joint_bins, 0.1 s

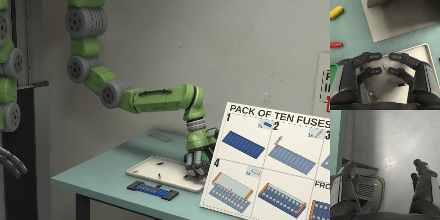R joints 58 -42 40 122 89 -138 93, 321 -319 56, 53 20 -82, 15 -98 -13, 126, tips 18 -74 147, 18 74 147, -18 74 147, -18 -74 147. L joints 2 -2 58 49 33 -97 110, 638 199 12, 40 -5 -91, -13 -99 0, 13, tips 18 15 131, 18 -14 130, -18 -14 130, -18 14 130. Torso joints 651. Base. Camera 1387 -953 590, -61 75 -26, 77 64 4

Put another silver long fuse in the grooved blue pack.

128 128 128 128 128 128 128 255 128 128 128 128 128 128 128 128 128 128 128 128 128 128 128 128 128 128 128 27 128 128 128 128 128 128 128 128 128 128 128 128 128 128 128 128
